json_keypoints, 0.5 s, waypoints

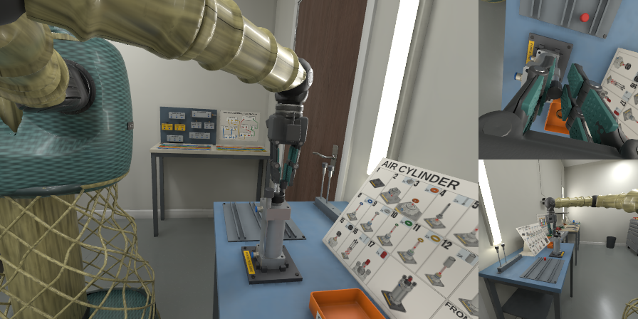R 663 -365 221, 0 0 -100, 100 -5 0, 20. Base. Camera 471 -862 376, 16 96 -22, 99 -15 6
{"arm": {"points": [663.0, -365.1, 340.8, 642.7, -364.0, 220.9, 682.3, -366.0, 220.7]}, "base": [0.0, 0.0, 0.000]}

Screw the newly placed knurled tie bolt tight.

{"arm": {"points": [677.1, -373.7, 341.2, 670.4, -360.8, 221.1, 683.9, -387.6, 221.3]}}
